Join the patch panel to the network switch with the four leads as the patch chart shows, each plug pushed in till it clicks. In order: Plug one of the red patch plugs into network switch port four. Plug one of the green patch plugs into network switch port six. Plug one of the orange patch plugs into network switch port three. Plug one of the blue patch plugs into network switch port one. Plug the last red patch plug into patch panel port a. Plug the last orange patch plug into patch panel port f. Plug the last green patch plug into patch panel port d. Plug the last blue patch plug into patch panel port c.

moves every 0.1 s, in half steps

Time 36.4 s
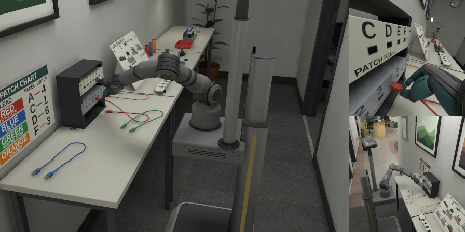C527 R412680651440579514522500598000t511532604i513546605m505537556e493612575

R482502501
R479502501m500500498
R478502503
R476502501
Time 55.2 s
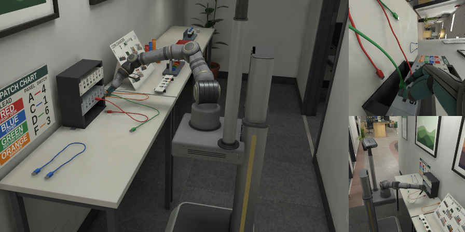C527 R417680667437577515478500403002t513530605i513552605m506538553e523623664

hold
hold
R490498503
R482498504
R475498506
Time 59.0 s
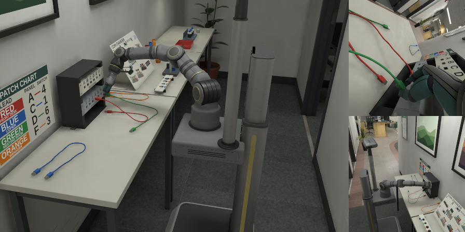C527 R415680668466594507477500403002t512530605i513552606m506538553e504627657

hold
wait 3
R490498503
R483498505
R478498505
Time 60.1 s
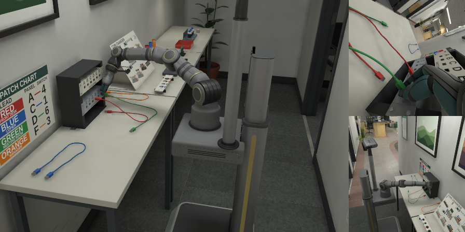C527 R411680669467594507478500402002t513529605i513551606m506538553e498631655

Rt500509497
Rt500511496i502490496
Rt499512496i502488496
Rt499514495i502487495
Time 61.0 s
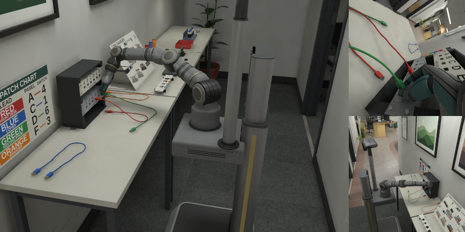C527 R410679669467594507478500403002t513530605i514551605m505538553e498631655

R497498500
R496496499
R494496501
R493496499
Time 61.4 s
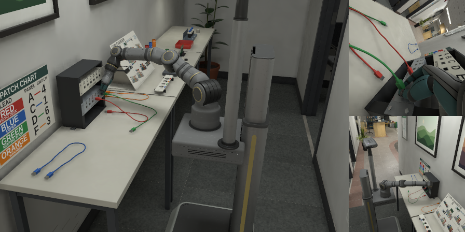C527 R410679669467594507478500403002t514530605i514551605m505538552e497632655

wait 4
R497498500
hold
hold
hold
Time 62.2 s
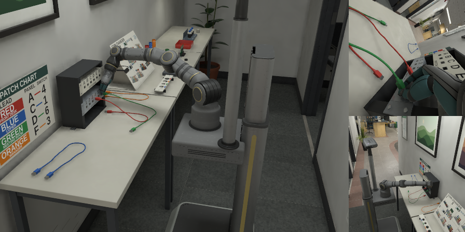C527 R410679669467594507478500403002t514530605i514551605m505538552e496632654

hold
R496498502
R493498502
hold
R492500504
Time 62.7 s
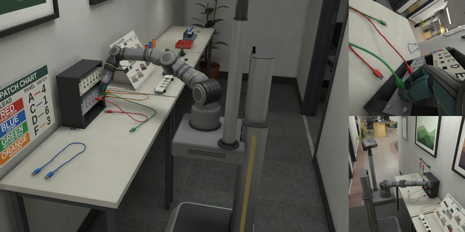C527 R409679669467594507478499402001t515530605i514551605m505538552e496633654

R492500504
R491500505
hold
hold
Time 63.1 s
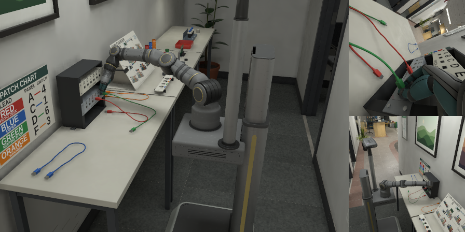C527 R409679669467594507478499402001t515531605i515551606m505538552e494634653

hold
Rt497516494i501483493
hold
Rt497512496i501487496
R495500503t500504499i501495499
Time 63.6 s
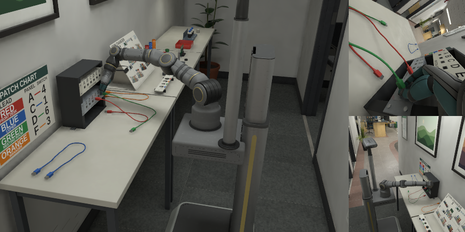C527 R409679669467594507478500402001t514531605i513552605m505538552e494634653

R496498502t501499500i501500500
R497500500t501499500i501501500
R500500500500502503500t500498500i500502500
R511500499502500514500t500498500i500502500
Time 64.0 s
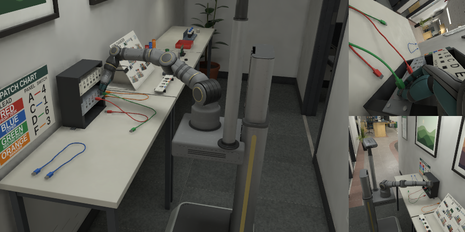C527 R409679669466594507478500402004t516528605i515553606m505538552e495633654

R527500495505500529500t499493500i499505500m500500502
R541498489508502542500t498494500i499505500m500500504
R550496486513502548500i499503500m500500505
R542480485510502539500i499499500m500500505
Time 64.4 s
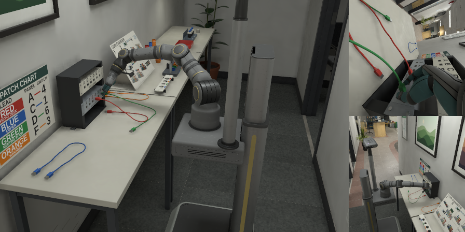C527 R413679669448585511477499403013t514522605i514558606m505538556e512624661

R529462490507500523500t499500500m500500505
R515462494503500510500m500500502
R504476498m500500502
hold
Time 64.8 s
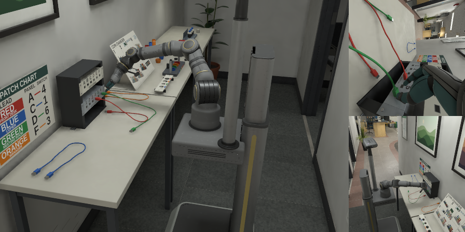C527 R417673667440578514477500403012t513522605i513557606m505537560e521620661

Rm500500502
hold
R500500500
Rm500499501
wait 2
R500512500
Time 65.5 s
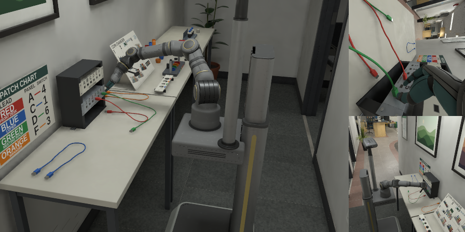C527 R417673667440579514477500403011t513522605i513556606m505536562e521620661

R500526500
R501536498
R501536498
R501524498
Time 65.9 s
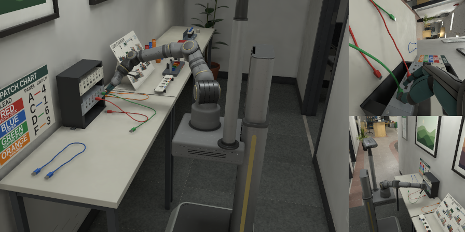C527 R417678667440578514477500403011t513522605i513556606m505536562e521622662

hold
hold
hold
hold
R497500500t499506500i500494500
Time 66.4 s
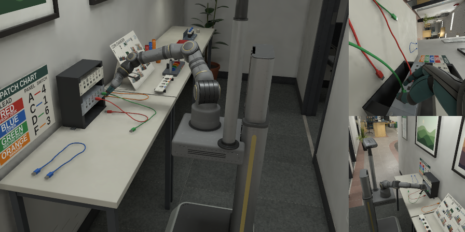C527 R417679667440579514477500403011t513522605i513556606m505536562e521622663

R493500502
Rt500506500i500493500
Rt500506499i500493499
Rt500506500i501493500
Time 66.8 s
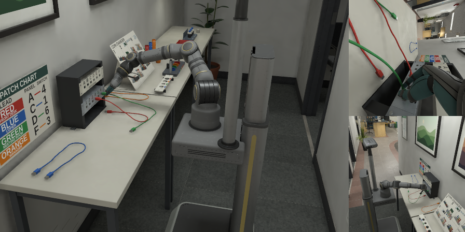C527 R416680667440579514477500403000t513530605i513548606m505536562e520623663

Rt500506500i501494500
Rt500503499i501496499
Rt500508497i501491496m500500499
Rt501512495i502488494m500500497
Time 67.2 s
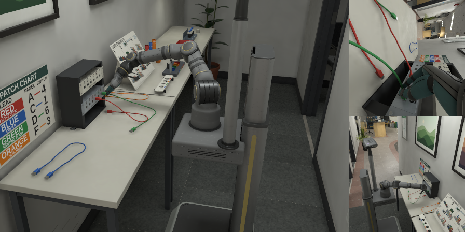C527 R416680667440579514477500403000t513531605i514546606m505536562e520623663

Rt501510497i502490497
Rt500508498i501492498m500500497
Rm500500497
R496500499
R493500499m500500497
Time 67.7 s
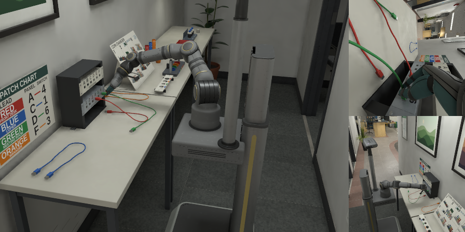C527 R417679667440579514477500403000t513531605i513546606m505536557e520623663

R490500500
R488502503t501510497i502490497
R486502504t500512496i502489496m500501498
R485502506t500513495i502487495
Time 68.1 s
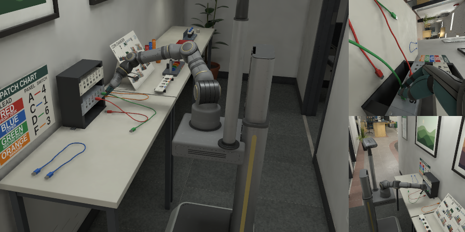C527 R416680667440579514477500403000t514531605i514546606m505537555e519623663

R485502506t500515495i502486495
R483502505t500516494i502485494m500501499
R483502505i502484493
R483502505t500516494
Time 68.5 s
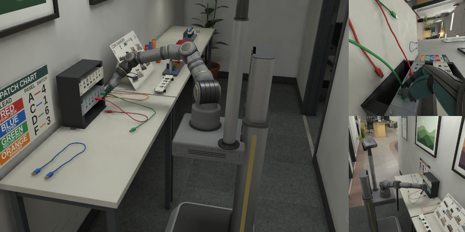C527 R415680667440579514477500403000t514531605i515545606m505538553e518624663

hold
Rm500500499
hold
hold
R494502501t497512496i496485494m500499501
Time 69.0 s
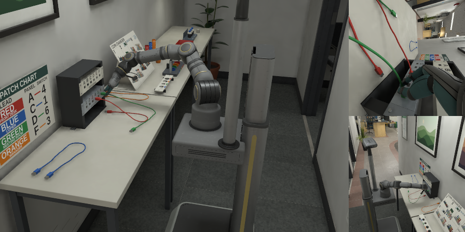C527 R414680668440579514477500403000t517533604i520546606m505538552e518624663

R500498500t496503498i495494497m500499504
R507490498t496493500i496505499m500499506
R512476497t498490500i499510499m500498506
R515464497t498490500i498511499
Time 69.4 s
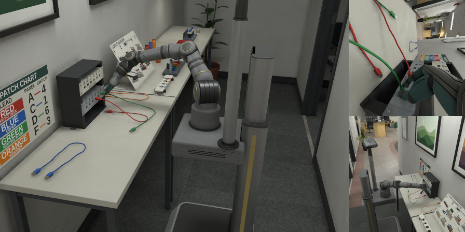C527 R416678667440578514477500403006t513526604i514552605m505536559e519623662

R514458496m500499503
R507468498500498500500t500498500i499503500m500500502
hold
Ri500499500m500501501
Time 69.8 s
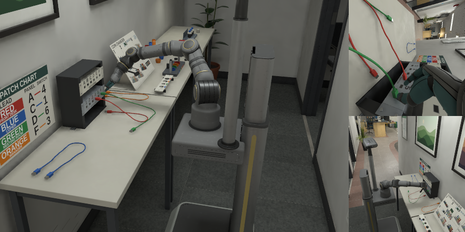C527 R417673667440578514478500403012t513522604i512558605m505536561e521620661

Rm500501501
Rm500501501
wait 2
R515480497498502499500t500498500i500501500
R532462492497506498500
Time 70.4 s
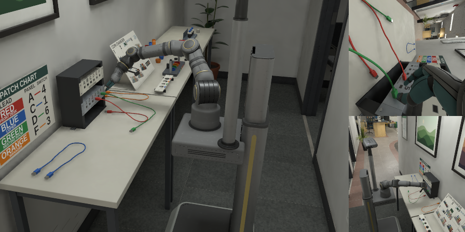C527 R418672667440579514477500403013t513521604i512558605m505536562e522619661

R544448489492522494500
R548452487483538489500e560444473
R544462489477550487500
R539472493474556485500
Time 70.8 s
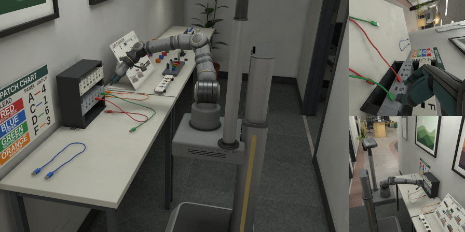C527 R426664665448583519457493410015t512520604i513558605m505537562e531610657

R529482502473556486500
R518490512473558486500
R506500525472556490500
R497508533472556490500
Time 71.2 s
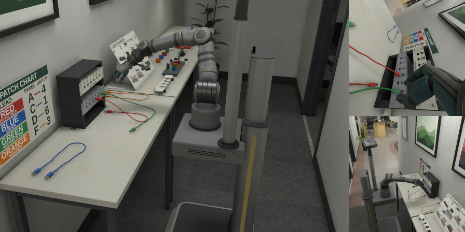C527 R430663667461590520429484431015t512520604i513558605m505537562e535603651

R489514540471556492500
R485518544471558492500
R484520549471558495500
R484520549470558496500
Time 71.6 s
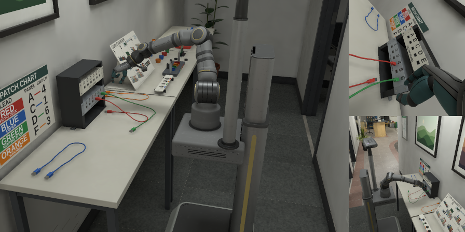C527 R428666675471594515410478462015t512520604i513558605m505537562e532602649

R484520549471556498500
R484520549470556499500
R484520549472556500500
R484520549470558502500
